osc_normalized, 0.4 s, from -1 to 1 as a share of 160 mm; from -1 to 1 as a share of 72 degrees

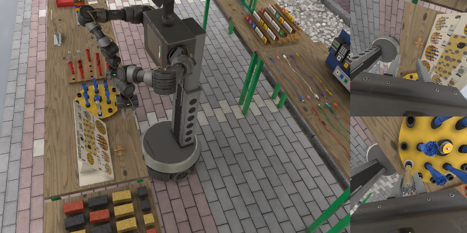R 367 -103 962, 0 0 -100, 91 -42 0, 26. L 420 319 1124, 0 0 -100, 98 -19 0, 42. Base. Camera 703 1363 2343, -31 -58 -75, -90 43 4

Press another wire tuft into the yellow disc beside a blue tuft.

[0.004, -0.001, -0.009, 0.000, 0.000, 0.000, 0.76, 0.000, 0.000, 0.000, 0.000, 0.000, 0.000, 0.24, 0.000, 0.000, 0.000]
